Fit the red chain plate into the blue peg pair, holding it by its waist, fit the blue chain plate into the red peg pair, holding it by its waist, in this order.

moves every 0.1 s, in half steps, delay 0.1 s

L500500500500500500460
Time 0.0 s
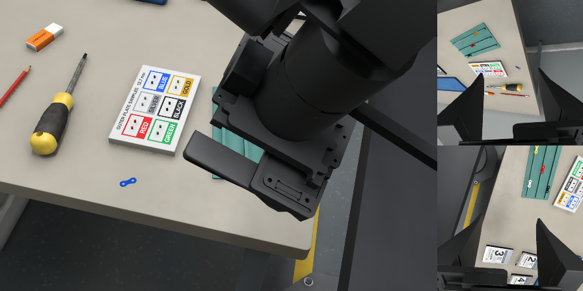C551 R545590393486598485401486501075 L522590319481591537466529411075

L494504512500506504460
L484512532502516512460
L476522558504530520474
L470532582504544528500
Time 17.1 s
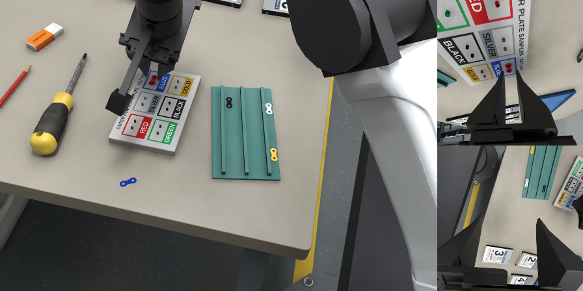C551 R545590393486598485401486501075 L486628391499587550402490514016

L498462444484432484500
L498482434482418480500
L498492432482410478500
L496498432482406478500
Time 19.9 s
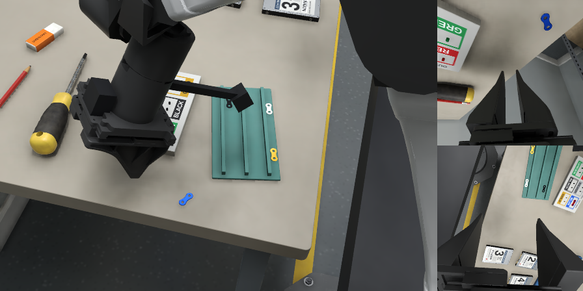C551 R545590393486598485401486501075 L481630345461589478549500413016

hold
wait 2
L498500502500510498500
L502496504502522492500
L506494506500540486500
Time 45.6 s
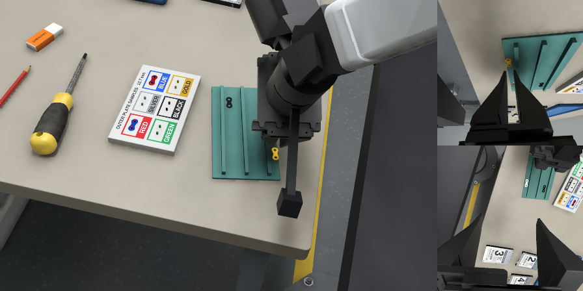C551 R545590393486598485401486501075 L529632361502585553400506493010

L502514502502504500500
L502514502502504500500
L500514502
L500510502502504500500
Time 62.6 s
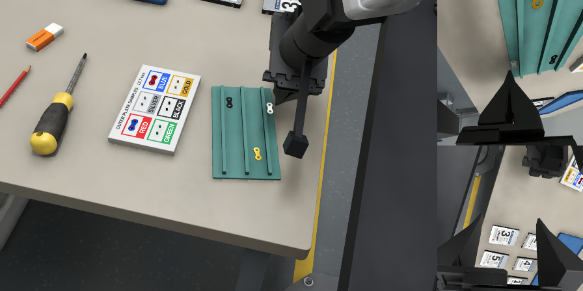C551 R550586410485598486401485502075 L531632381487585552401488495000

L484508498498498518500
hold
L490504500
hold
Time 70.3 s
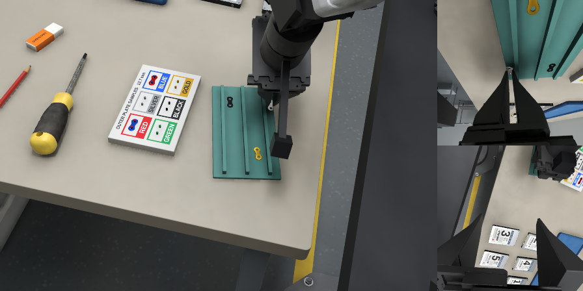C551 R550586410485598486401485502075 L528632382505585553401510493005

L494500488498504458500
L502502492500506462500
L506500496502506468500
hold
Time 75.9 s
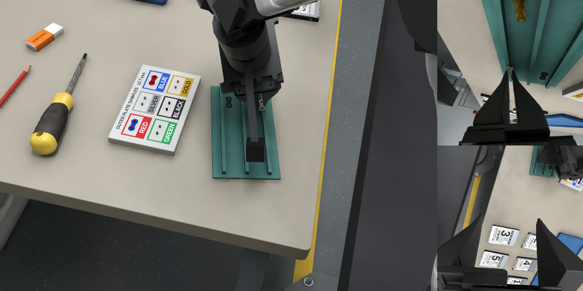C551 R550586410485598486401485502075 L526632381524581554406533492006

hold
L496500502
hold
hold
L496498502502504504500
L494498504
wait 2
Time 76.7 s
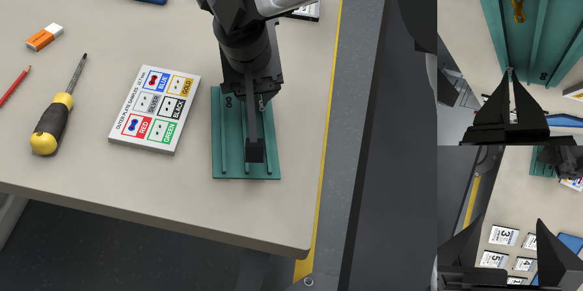C551 R550586410485598486401485502075 L525632381524581554406532493006

hold
L498500500
L498500500500502502520
hold
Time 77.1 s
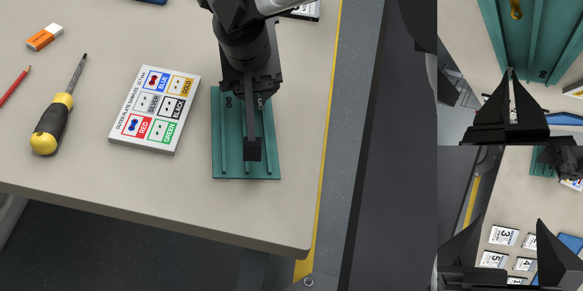C551 R550586410485598486401485502075 L525632381523581554405532494012

hold
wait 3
L496492506502502512504
L492486512502502524500
L486484514502500538500
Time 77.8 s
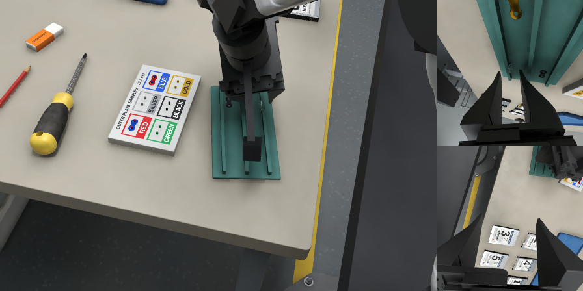C551 R550586410485598486401485502075 L525632382523581554405531494030

L480486516502500548500
L476492512500498550500
L472496508498496548500
L472498506496496542500
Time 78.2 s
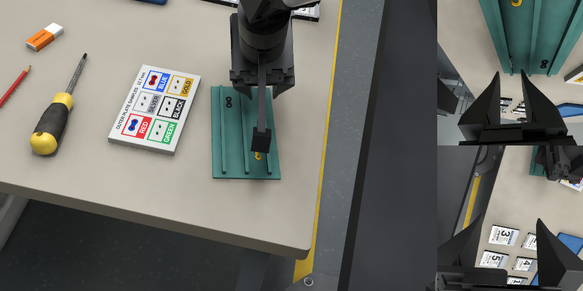C551 R550586410485598486401485502075 L526630383509584553401514496030

L476498502496496534500
hold
hold
L486496502
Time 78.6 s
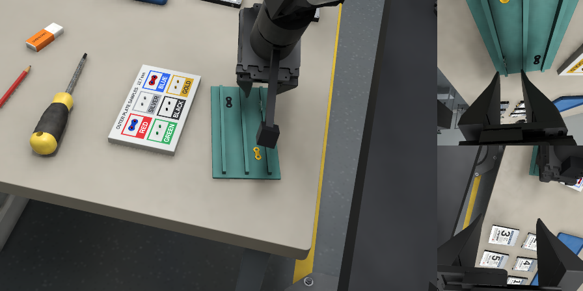C551 R550586410485598486401485502075 L524630383497586551400500494030

hold
hold
hold
L494502504504498504500
L494510504504496504500
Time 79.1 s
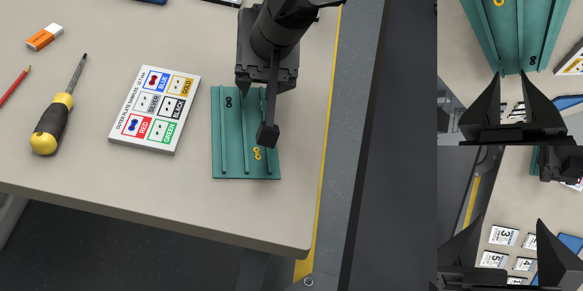C551 R550586410485598486401485502075 L523630383495586550400498493030

L494514504
L494512504502496502500
hold
hold
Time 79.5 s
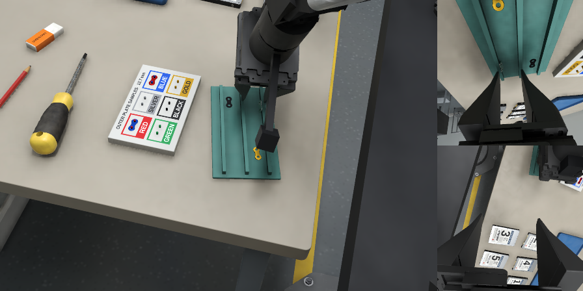C551 R550586410485598486401485502075 L523632383494586551400497493030

hold
L500502506502498500500
L502502510504500498500
hold
L502502510
hold
hold
L500502510504500498484
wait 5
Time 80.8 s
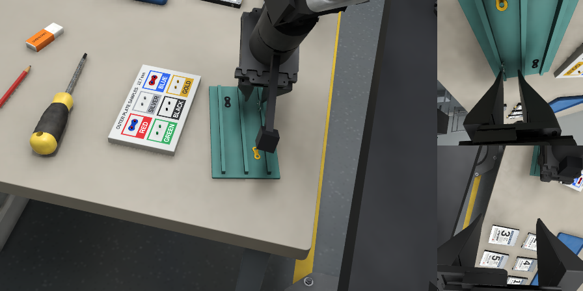C551 R550586410485598486401485502075 L523632383495586551400498493014

L498500508
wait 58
L496500506502496500500
L496500506502494502500
L496500502500494500500
L494502498500496498500
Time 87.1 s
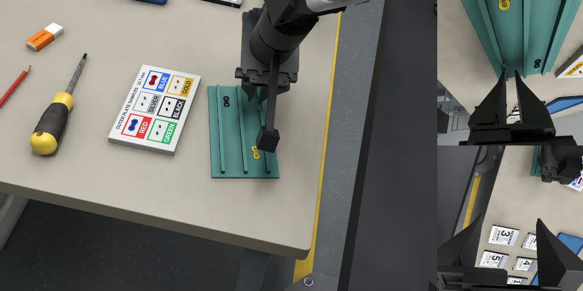C551 R550586410485598486401485502075 L524632383495586551400498492014

L492502498
L492504498
L490504500
L490504500
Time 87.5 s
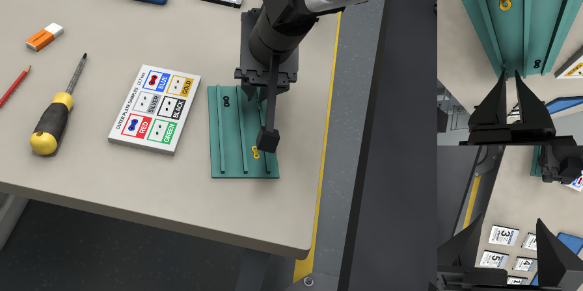C551 R550586410485598486401485502075 L523632383495585552400500492014

L490504500
hold
hold
hold
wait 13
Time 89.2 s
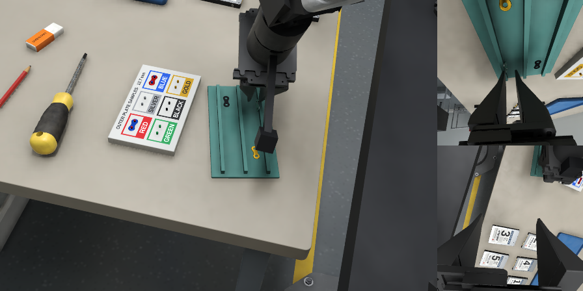C551 R550586410485598486401485502075 L523632383496585552400501492014

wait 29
L498502500
L506502500
L508500500
L504498500
L502498500498498502500
hold
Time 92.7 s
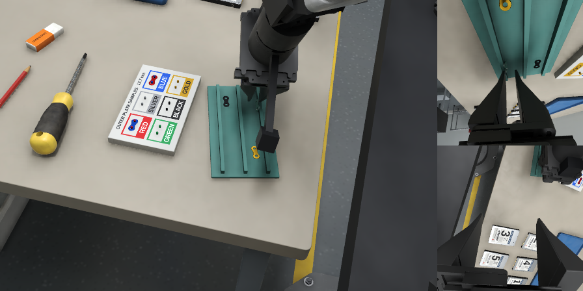C551 R550586410485598486401485502075 L524632383495585552400499492013

L502500498
L502500498
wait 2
L490500494498496500500
L482500490498492500500
L480500488
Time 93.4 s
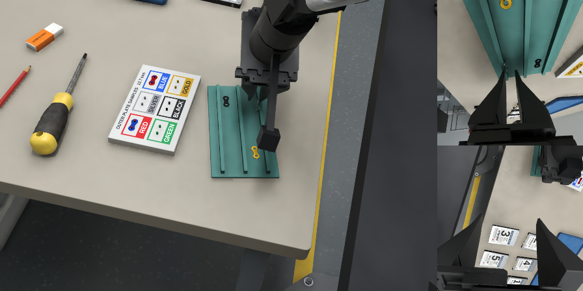C551 R550586410485598486401485502075 L523632383495585552400499492013

hold
hold
hold
hold
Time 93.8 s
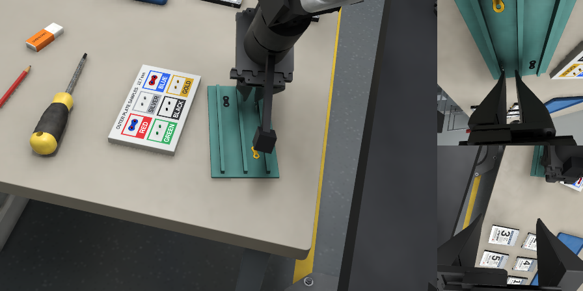C551 R550586410485598486401485502075 L521632383494585552401499490013

L500504494
L498506492
L494508490496496500500
L492508488
hold
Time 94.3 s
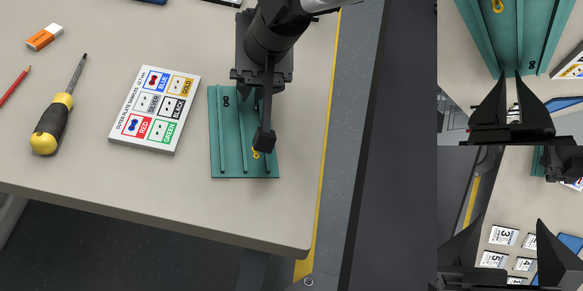C551 R550586410485598486401485502075 L521632383493585552401499489013

L494506490496496500500
hold
hold
L496496492496500496496
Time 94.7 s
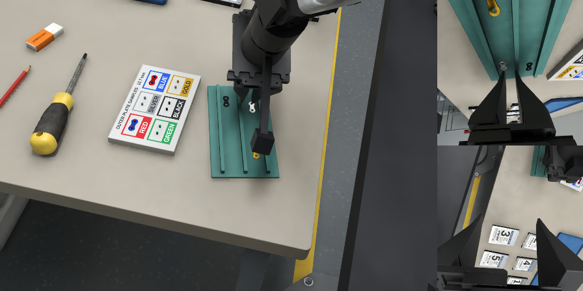C551 R550586410485598486401485502075 L520632382493586551401499488013

L490490494496504492500
L478490500498506488500
L468496506498508486500
L470504506500508488500
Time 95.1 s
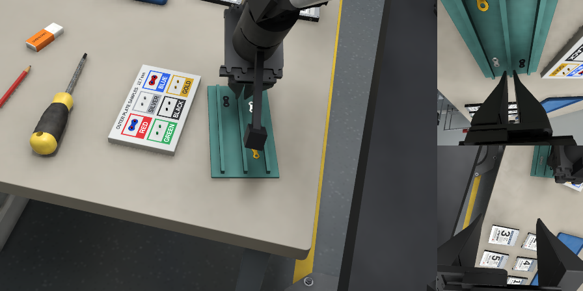C551 R550586410485598486401485502075 L516630383495585552401501488009

L478508506500508490500
L490506502
hold
hold
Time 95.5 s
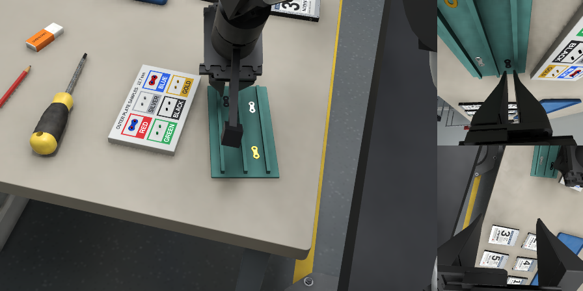C551 R550586410485598486401485502075 L512631384498585552401504490009

hold
hold
hold
L502504504502502498504
L502504508504504498500
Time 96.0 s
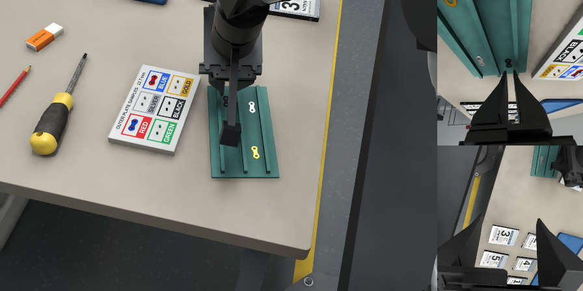C551 R550586410485598486401485502075 L513631384499585552401505491009

L504504510504502496500
L504504510504500494500
hold
L502500508
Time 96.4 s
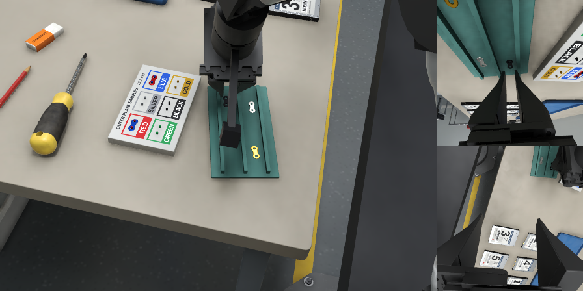C551 R550586410485598486401485502075 L513632384501585552401506491013

hold
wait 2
L502506506
L502510506504498498500
L502514506
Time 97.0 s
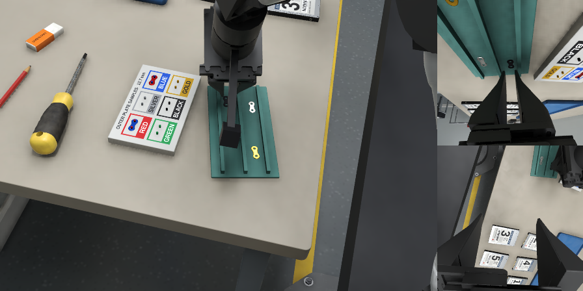C551 R550586410485598486401485502075 L513632385501585553401507491013

L502516504
L500514506
L500512504502500498500
hold
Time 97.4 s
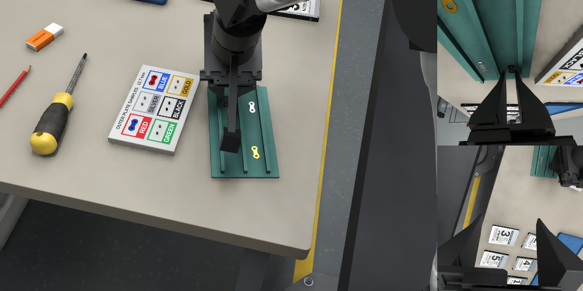C551 R550586410485598486401485502075 L513634385501585553401508491013

hold
L502504504
hold
hold
L500504504502500498494
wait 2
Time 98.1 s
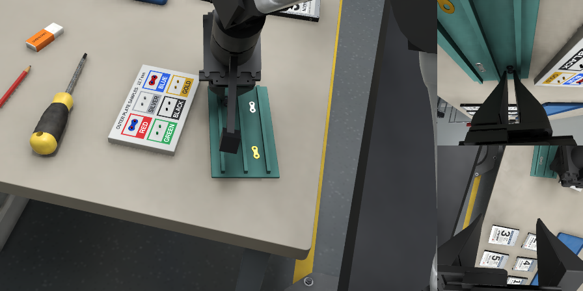C551 R550586410485598486401485502075 L513634385501584554401507491005

L504504500500500498497
hold
hold
L502494498500498498508
L500484498
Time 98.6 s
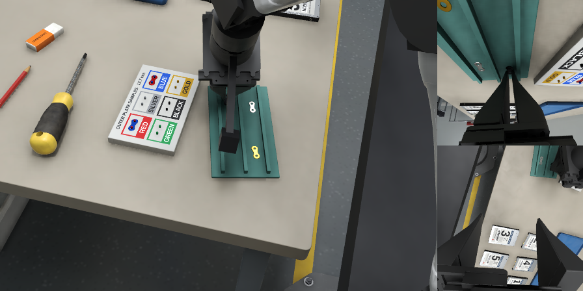C551 R550586410485598486401485502075 L513634385501584554401507491005

L498478500500500504500
L496474500500500512500
L488478504500500524500
L482484504498500534500
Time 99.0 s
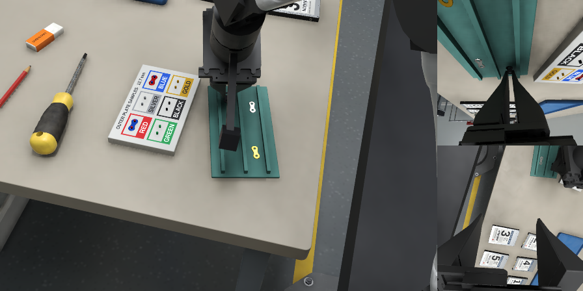C551 R550586410485598486401485502075 L513631386500584555401506491005

L480492502496500538500
L476494502496498538500
L478496500498498532500
L480498498498498526500
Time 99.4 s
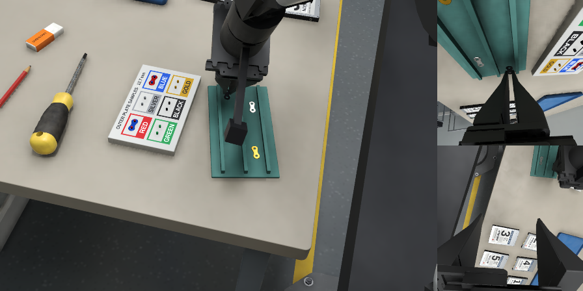C551 R550586410485598486401485502075 L513631385489584552401492492005

hold
hold
hold
L492492504
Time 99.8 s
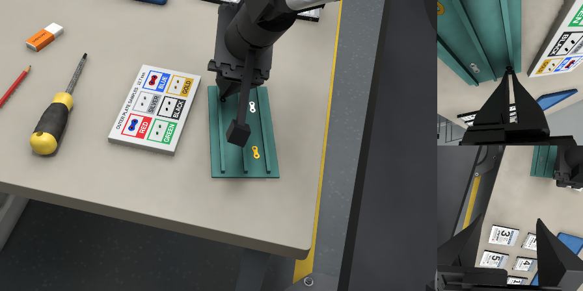C551 R550586410485598486401485502075 L512632385482584551402485491005

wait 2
L498502500500500502500
L498508498498500502500
L500510498
L498508498498500500500
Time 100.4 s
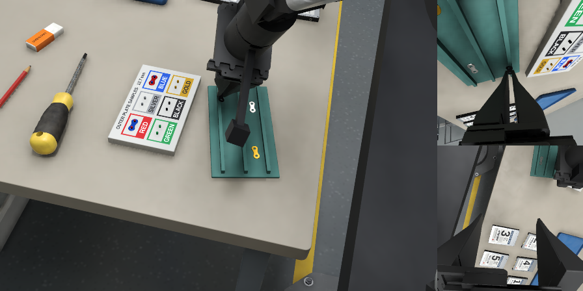C551 R550586410485598486401485502075 L511632384482584551402484491005

hold
hold
hold
L500502502500500502521
hold
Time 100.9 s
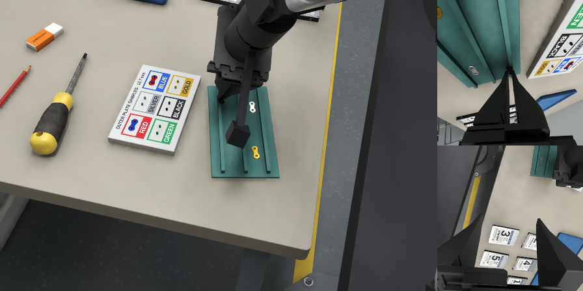C551 R550586410485598486401485502075 L511632384482585550402484491005

hold
hold
hold
hold
L496492500502500506497
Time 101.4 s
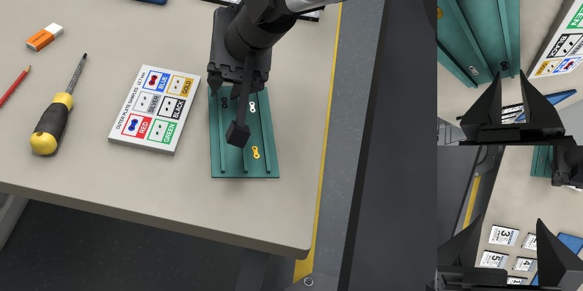C551 R550586410485598486401485502075 L511632384482585550402484491026

L496484500506500512500
L500484494506500514497
L500486494504500514500
L496492496504500512497
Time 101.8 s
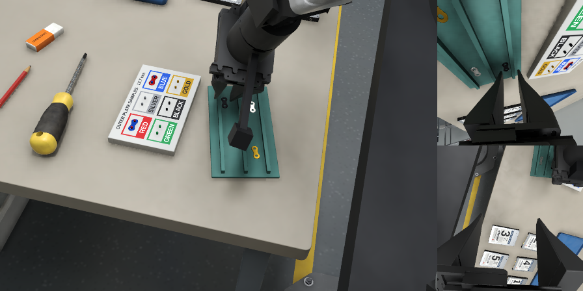C551 R550586410485598486401485502075 L512632383480584551402482491020

L494494500
L492494502502500508497
hold
L494492506502500506497
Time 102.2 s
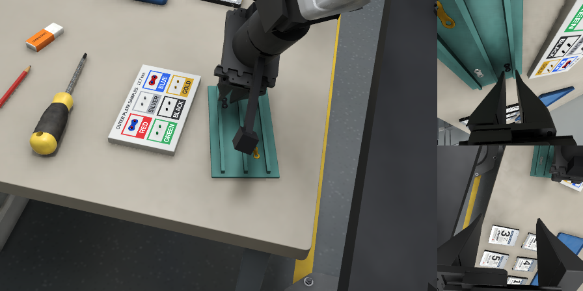C551 R550586410485598486401485502075 L512632382477583551403479491014

hold
L494494504502500504497
hold
L494494504502502502497
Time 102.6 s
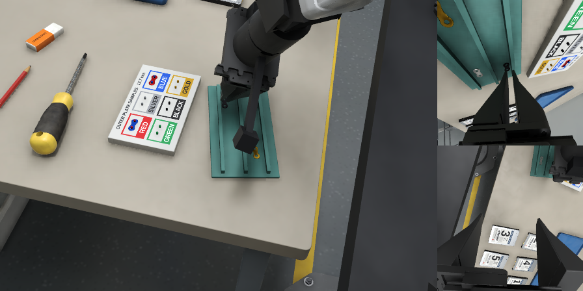C551 R550586410485598486401485502075 L512631382477583551403478491007

L496494504
hold
L496500504502502504500
L496508504
L496514504
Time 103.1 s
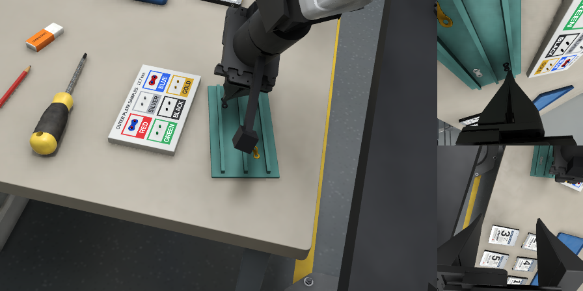C551 R550586410485598486401485502075 L512632382476583551403478491000

L496514502500500502500
L496510502
hold
hold
